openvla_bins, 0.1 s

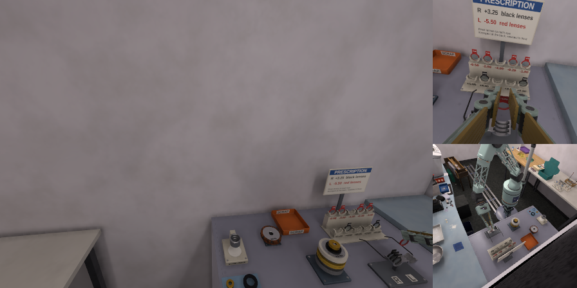R 772 362 685, -9 27 96, 99 -4 10, 18. Camera 757, 0 -94 -34

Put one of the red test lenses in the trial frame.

129 134 127 128 128 128 20
